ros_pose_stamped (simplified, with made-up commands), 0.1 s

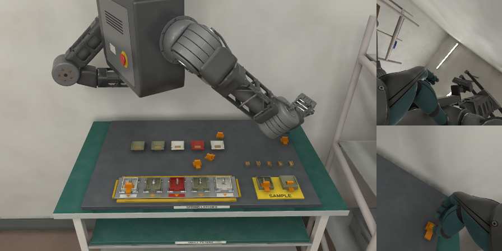R 608 -96 75, -1 1 -100, 57 82 1, 17, tips 15 31 124, 24 63 126, 7 63 126, -10 40 66. L 147 147 518, -40 -20 90, -79 57 -22, 96, tips 15 12 123, 21 -106 124, 4 -106 125, -13 -107 122. Base. Camera -370 -912 873, 42 73 -54, 87 -50 0
right_pose: {position: {x: 0.6085, y: -0.0957, z: 0.0753}, orientation: {x: -0.298, y: -0.954, z: -0.005, w: 0.008}}
right_gripper: {position: 0.0171}
right_thumb: {thumb_x: 0.0154, thumb_y: 0.0306, thumb_z: 0.1244}
right_index: {index_x: 0.0236, index_y: 0.0626, index_z: 0.1258}
right_middle: {middle_x: 0.0068, middle_y: 0.0628, middle_z: 0.1257}
right_ring: {ring_x: -0.0098, ring_y: 0.0402, ring_z: 0.0657}
left_pose: {position: {x: 0.1466, y: 0.1470, z: 0.5180}, orientation: {x: -0.007, y: -0.228, z: 0.461, w: 0.858}}
left_gripper: {position: 0.0960}
left_thumb: {thumb_x: 0.0151, thumb_y: 0.0120, thumb_z: 0.1231}
left_index: {index_x: 0.0211, index_y: -0.1057, index_z: 0.1242}
left_middle: {middle_x: 0.0040, middle_y: -0.1062, middle_z: 0.1253}
left_ring: {ring_x: -0.0125, ring_y: -0.1069, ring_z: 0.1215}
base: {forward: 0.0000, left: 0.0000, turn_left: 0.000}

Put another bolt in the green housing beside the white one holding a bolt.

right_pose: {position: {x: 0.6117, y: -0.0941, z: 0.0675}, orientation: {x: -0.304, y: -0.953, z: -0.004, w: 0.003}}
right_gripper: {position: 0.0170}
right_thumb: {thumb_x: 0.0154, thumb_y: 0.0307, thumb_z: 0.1243}
right_index: {index_x: 0.0243, index_y: 0.0635, index_z: 0.1258}
right_middle: {middle_x: 0.0069, middle_y: 0.0632, middle_z: 0.1253}
right_ring: {ring_x: -0.0098, ring_y: 0.0401, ring_z: 0.0654}
left_pose: {position: {x: 0.1464, y: 0.1470, z: 0.5180}, orientation: {x: -0.007, y: -0.228, z: 0.461, w: 0.858}}
left_thumb: {thumb_x: 0.0150, thumb_y: 0.0119, thumb_z: 0.1231}
base: {forward: -0.0002, left: 0.0001, turn_left: 0.000}
